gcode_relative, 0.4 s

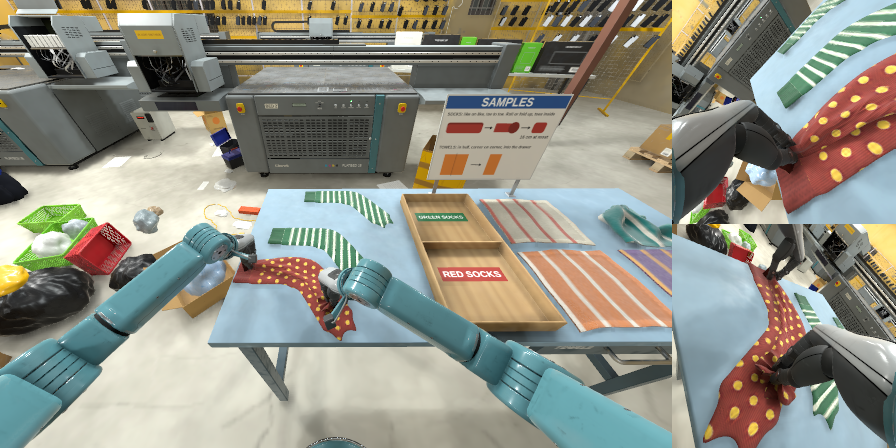R 452 11 841, 0 0 -100, 84 55 0, 0, tips 16 39 126, 22 53 126, 5 50 125. L 575 257 840, -1 0 -100, -100 -1 1, 0, tips 14 -36 125, 22 -49 125, 6 -50 125. Base. Head 0 42. Camera 147 0 1384, 74 0 -67, 0 -100 0

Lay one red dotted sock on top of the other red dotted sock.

T1 G91 G1 X-4.9 Y-2.7 Z-0.2 A0.0 B0.0 C0.0 S55.6
T1 M100 (thumb) -4.2 -69.8 16.2
T1 M100 (index) 2.6 55.8 11.1
T1 M100 (middle) -0.4 42.6 5.9
T2 G91 G1 X-2.2 Y0.0 Z0.3 A0.0 B-0.5 C-0.5 S42.8
T2 M100 (thumb) -4.5 59.3 17.6
T2 M100 (index) 2.7 -48.6 12.0
T2 M100 (middle) -0.6 -33.6 5.9
